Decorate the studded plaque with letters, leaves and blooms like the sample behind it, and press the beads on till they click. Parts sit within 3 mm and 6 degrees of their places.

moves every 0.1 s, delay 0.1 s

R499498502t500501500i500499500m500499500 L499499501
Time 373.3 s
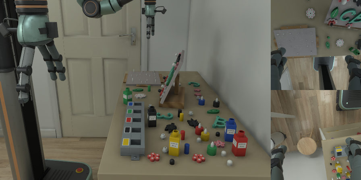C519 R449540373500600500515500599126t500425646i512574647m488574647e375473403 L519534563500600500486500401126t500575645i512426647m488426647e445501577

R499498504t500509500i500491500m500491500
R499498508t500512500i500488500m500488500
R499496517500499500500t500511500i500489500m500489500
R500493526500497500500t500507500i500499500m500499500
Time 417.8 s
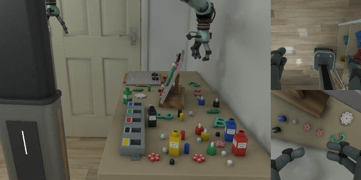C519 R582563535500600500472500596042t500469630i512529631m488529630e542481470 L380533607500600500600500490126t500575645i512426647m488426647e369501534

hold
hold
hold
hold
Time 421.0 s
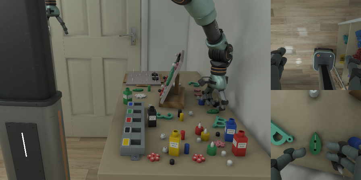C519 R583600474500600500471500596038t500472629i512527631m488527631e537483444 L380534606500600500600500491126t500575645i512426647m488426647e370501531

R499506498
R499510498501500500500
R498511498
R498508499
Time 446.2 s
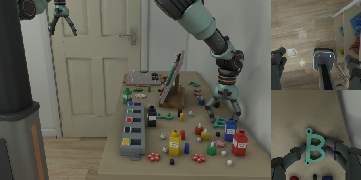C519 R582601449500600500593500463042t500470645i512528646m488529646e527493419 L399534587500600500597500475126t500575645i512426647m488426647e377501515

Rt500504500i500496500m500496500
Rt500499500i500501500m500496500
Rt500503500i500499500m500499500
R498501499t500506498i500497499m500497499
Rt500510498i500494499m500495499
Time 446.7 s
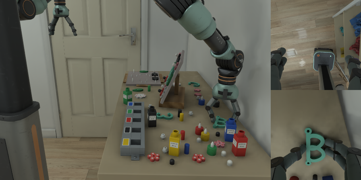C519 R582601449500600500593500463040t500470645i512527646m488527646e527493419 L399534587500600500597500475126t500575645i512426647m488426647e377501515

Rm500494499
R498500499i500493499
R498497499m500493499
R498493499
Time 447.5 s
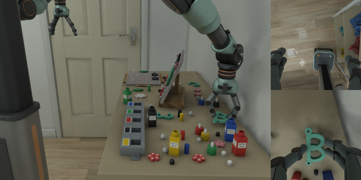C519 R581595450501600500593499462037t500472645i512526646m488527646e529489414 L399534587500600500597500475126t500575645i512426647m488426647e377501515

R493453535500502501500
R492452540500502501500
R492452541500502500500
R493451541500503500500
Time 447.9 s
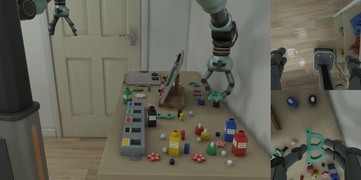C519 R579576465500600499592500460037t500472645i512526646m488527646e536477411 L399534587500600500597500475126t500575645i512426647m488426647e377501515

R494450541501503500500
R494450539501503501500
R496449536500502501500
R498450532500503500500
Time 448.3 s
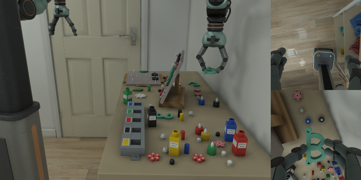C519 R577556482500600500590500456037t500472645i512526646m488527646e542468416 L399534587500600500597500475126t500575645i512426647m488426647e377501515

R499455526
R499463519500502500500
R499474512500502500500
R499483506501502500500
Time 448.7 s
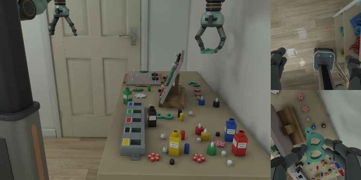C519 R577539493500600499588500453037t500472645i512526646m488527646e544466421 L399534587500600500597500475126t500575645i512426647m488426647e377501515

R499491502
hold
hold
hold
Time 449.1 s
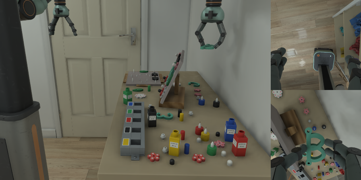C519 R577537494500600500588500452037t500472645i512526646m488527646e544465422 L399534587500600500597500475126t500575645i512426647m488426647e377501515

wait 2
B504503502
B512508507
B521515512
B530521516
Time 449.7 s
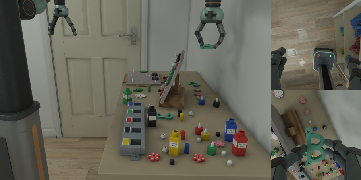C519 R577537496500600501588500453037t500472645i512526646m488527646e544465425 L397533588500600500597500475126t500575645i512426647m488426647e375501517

B538526521
B545531525
B550535528
B553538530
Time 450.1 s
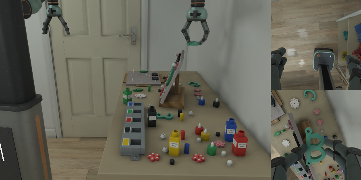C519 R566536524500600500591500458037t500472645i512526646m488527646e538465450 L382534605500600500598500481126t500575645i512426647m488426647e364501532

B555540532
B557542533
B557541532
B557541533
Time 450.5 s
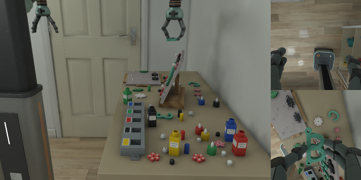C519 R547537564500600500594500466037t500472645i512526646m488527646e526465488 L356534628500600500599500490126t500575645i512426647m488426647e345501553

B555539532
B550536529
B546533526
B539528522
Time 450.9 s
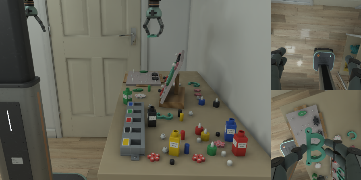C519 R524537603500600500597500475037t500472645i512526646m488527646e510465524 L328534649500600499600500499126t500575645i512426647m488426647e325501573

B533523519
B524516514
B515510509
B507505504
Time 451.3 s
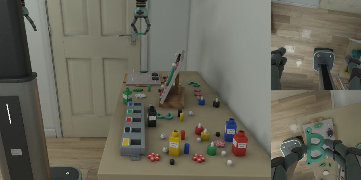C519 R507536626500600500598500481037t500472645i512526646m488527646e498464548 L309534661500600499600500505126t500575645i512426647m488426647e310501585

hold
hold
hold
hold
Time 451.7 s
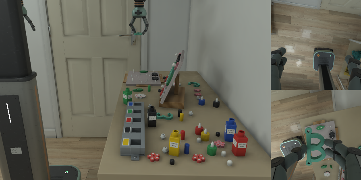C519 R507537627500600500598500481037t500472645i512526646m488527646e497464548 L308534661500600500600500505126t500575645i512426647m488426647e309501586

hold
hold
hold
hold
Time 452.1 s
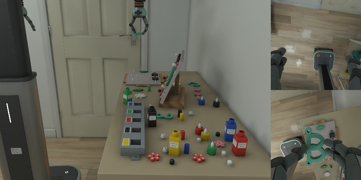C519 R506537627500600500598500481037t500472645i512526646m488527646e497465549 L308534661500600499600500505126t500575645i512426647m488426647e309501586

hold
hold
R499500497500503500500
R499503497500507500500
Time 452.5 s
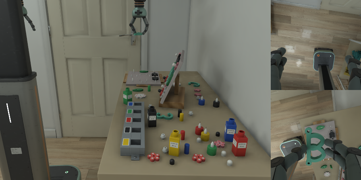C519 R507537627500600500598500481037t500472645i512526646m488527646e497465548 L308534661500600500600500505126t500575645i512426647m488426647e309501586

R500511492500515500500
R502521486500521500500
R505534479499527500500
R507543474499532500500
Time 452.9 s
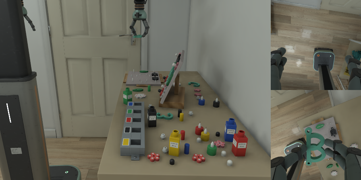C519 R507542625500600500593500463037t500472645i512526646m488527646e497465547 L308534661500600500600500505126t500575645i512426647m488426647e309501586

R507549470500535500500
R507550468500536499500
R507549467499535499500
R506549467499535499500
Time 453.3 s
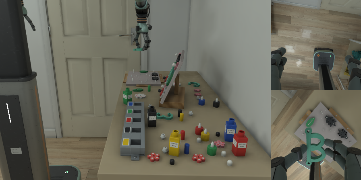C519 R511562613500600499565499424037t500472645i512526646m488527646e495473542 L308534661500600500600500505126t500575645i512426647m488426647e309501586

R505549469499534499500
R504548472500531499500
R503542481500525499500
R502535489500518499500
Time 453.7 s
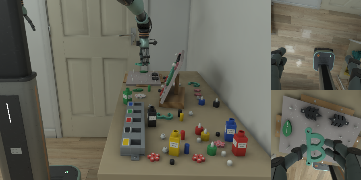C519 R513582601499600498523498403037t500472645i512526646m488527646e488485537 L308534661500600500600500505126t500575645i512426647m488426647e309501586

R500523495500510499500
R499513498
hold
R499500499
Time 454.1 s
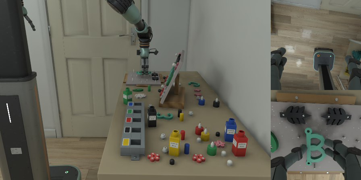C519 R514594598500600497505497400037t500472645i512526646m488527646e482493540 L308534661500600500600500505126t500575645i512426647m488426647e309501586

hold
hold
hold
hold
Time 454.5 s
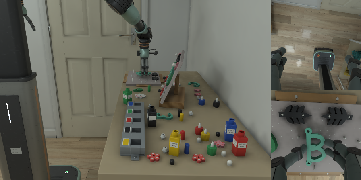C519 R514594598500600497506497400037t500472645i512526646m488527646e482493540 L308534661500600500600500505126t500575645i512426647m488426647e309501586

hold
R499498500
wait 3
R499501498500501500500
R499503498499501500500
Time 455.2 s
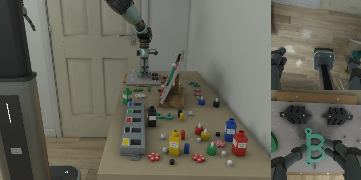C519 R514594598500600497506497400037t500472645i512526646m488527646e482493540 L308534661500600500600500505126t500575645i512426647m488426647e309501586

R498503499
R498502499
R499502498
R500502499
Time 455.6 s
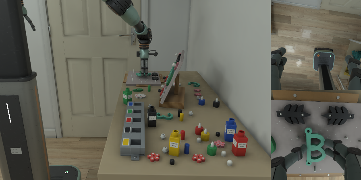C519 R513596598500600496505496400037t500472645i512526646m488527646e481494541 L308534661500600500600500505126t500575645i512426647m488426647e309501586

hold
hold
hold
R499501498
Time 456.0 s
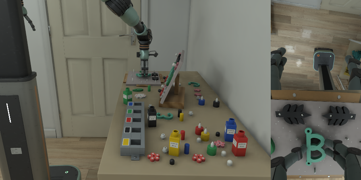C519 R514597598500600497505497400037t500472645i512526646m488527646e480495542 L308534661500600500600500505126t500575645i512426647m488426647e309501586

R499503498
R499504499
R499502499
hold
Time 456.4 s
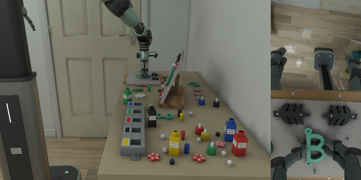C519 R513598598500600497505497400037t500472645i512526646m488527646e479496543 L308534661500600500600500505126t500575645i512426647m488426647e309501586

hold
Rt500504499i500497499m500497499
Rt500499500i500499500m500499500
Rt500498500i500502500m500502500
Rt500497500i500503500m500503500
Rt500496500i500504500m500504500
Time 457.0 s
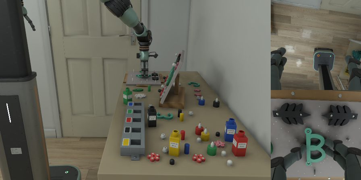C519 R513598598500600497505497400040t500471645i512527647m488528647e479496543 L308534661500600500600500505126t500575645i512426647m488426647e309501586

Rt500492500i500508500m500508500
Rt500481500i500516500m500515500
R499498499t500477500i500517500m500516500
R499495499t500478499
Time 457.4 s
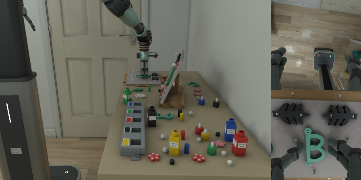C519 R513598598500600497505497400062t500460645i512538647m488539647e479496543 L308534661500600500600500505126t500575645i512426647m488426647e309501586

R499491499501499500500t500490499
R500486498501494500500t500501500
R500481495502487500500t500506501
R499479492502481500500t500506501
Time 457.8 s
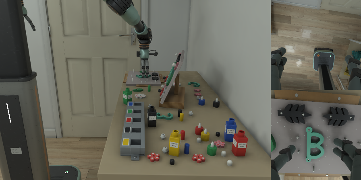C519 R514594598500600498510498401083t500447645i512547647m488547647e481494540 L308534661500600500600500505126t500575645i512426647m488426647e309501586

R499480489502478500500
R498485490501483500500
R498491494501489501500
R498496497500495501500
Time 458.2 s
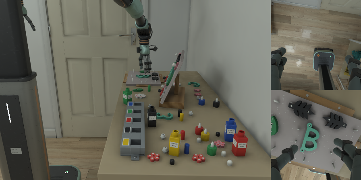C519 R513588594500600500536500407079t500451646i512547647m488547647e488485534 L308534661500600500600500505126t500575645i512426647m488426647e309501586

R499498499500498500500
hold
hold
hold
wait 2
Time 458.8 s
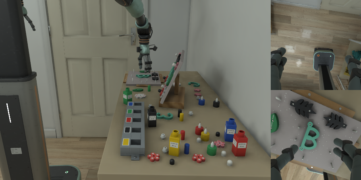C519 R513587594500600500539500408079t500451646i512547647m488547647e488484533 L308534661500600500600500505126t500575645i512426647m488426647e309501586

R500498498
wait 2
R499499499
hold
B500497499
B502487495
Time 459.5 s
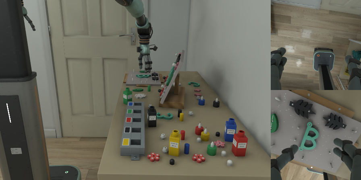C519 R513587594500600500539500408079t500451646i512547647m488547647e489484533 L308534661500600500600500505126t500575645i512426647m488426647e309501586

B503473489
B505458483
B505448479
B506440476
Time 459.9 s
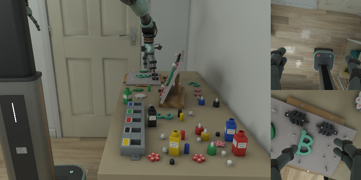C519 R523586591501600500536500407079t500451646i512547647m488547647e498484531 L319534664501600500600499502126t500575645i512426647m488426647e321501589

B506437474
B506437474
B506441476
B505449479
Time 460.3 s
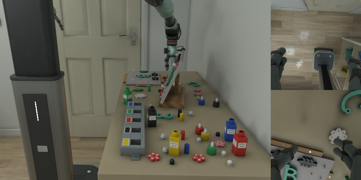C519 R556588583500600500529500404079t500451646i512547647m488547647e524484525 L359534670499600500600501495126t500575645i512426647m488426647e351501595

B504461484
B503473489
B501487495
hold
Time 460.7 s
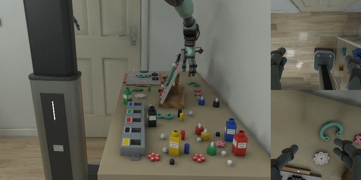C519 R577588576499600500525500403079t500451646i512547647m488547647e542483519 L384534673499600500600501490126t500575645i512426647m488426647e372501598

hold
hold
hold
hold
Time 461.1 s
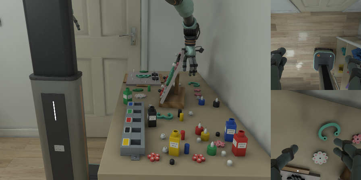C519 R576587575500600500525500403079t500451646i512547647m488547647e543483519 L383534673500600500600500490126t500575645i512426647m488426647e373501598

hold
hold
hold
hold
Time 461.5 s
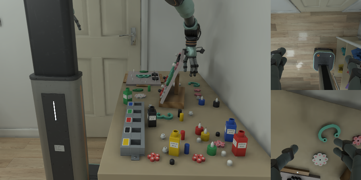C519 R577588575500600500524500403079t500451646i512547647m488547647e543484519 L385534673500600500599500490126t500575645i512426647m488426647e374501598

hold
R500500497500497500500
R502502494500493500500
R506507487500486500500
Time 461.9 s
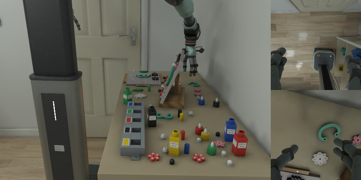C519 R577587575500600500526500403079t500451646i512547647m488547647e543484519 L384534673500600500600500490126t500575645i512426647m488426647e374501598

R510511481500481500500
R511514479500478500500
R510513483500479500500
R506511489500486500500
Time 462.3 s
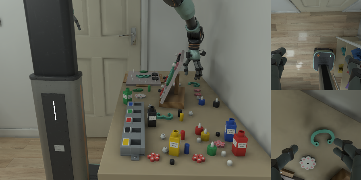C519 R581592569500600500548500412079t500451646i512547647m488547647e542485518 L384534673500600500599500490126t500575645i512426647m488426647e374501598

R503508495
R500504498500499499500
hold
hold
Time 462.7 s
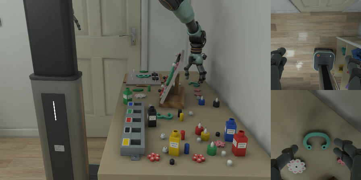C519 R583596566500600500559500419079t500451646i512547647m488547647e540488520 L384534673500600500599500490126t500575645i512426647m488426647e374501598

hold
R500503498500499500500
R500507498500498500500
R500510498
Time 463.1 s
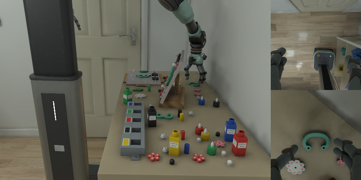C519 R583597566500600500560500420079t500451646i512547647m488547647e539489520 L384534673500600500600500490126t500575645i512426647m488426647e374501598

R499509499
R499507499 L499499499
R498505499
R499502499
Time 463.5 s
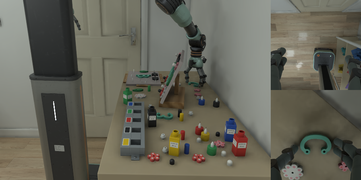C519 R583601566500600500560500420079t500451646i512547647m488547647e537493523 L384534673500600500599500490126t500575645i512426647m488426647e374501598

hold
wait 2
Rt500504500i500495500m500495500
R499500499501500500500
Ri500495500m500495500
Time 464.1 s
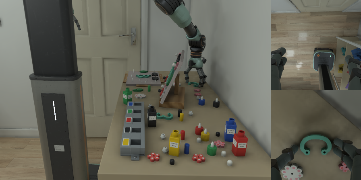C519 R583601566500600499560499420078t500452646i512547646m488547646e537493524 L384534673500600500599500490126t500575645i512426647m488426647e374501598

Rt500503500i500495500m500495500
Ri500495500m500495500
Rt500504500i500495500m500495500
Rt500505500i500495500m500495500
Ri500495500m500495500
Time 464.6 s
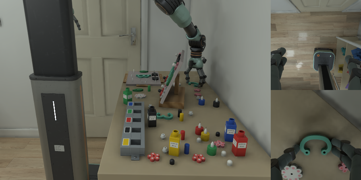C519 R583601566501600500560500420068t500457646i512541646m488542646e537493524 L384534673500600500599500490126t500575645i512426647m488426647e374501598

Rt500505500i500495500m500495500
Rt500499500i500500501m500495500
Rt500501500i500499500m500499500
Rt500505499i500496500m500497500
Rt500509499i500494500m500495500
Rt500510499i500492500m500494500
R498498499
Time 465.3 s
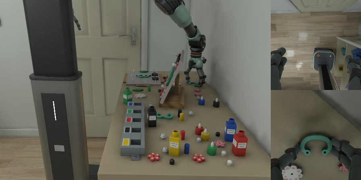C519 R583601566501600500560500420064t500459645i512541646m488540646e537493524 L384534673500600500600500490126t500575645i512426647m488426647e374501598

R499494499t500509499i500491499m500492499
R498490501
R495488504
R486487509500499500500
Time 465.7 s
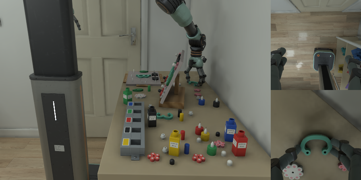C519 R583600566500600500560500420063t500459645i512540647m488539646e538492522 L384534673500600500599500490126t500575645i512426647m488426647e374501598

R475487517500496500500
R464487527500490500500
R455489533500483500500
R449489538500477500500
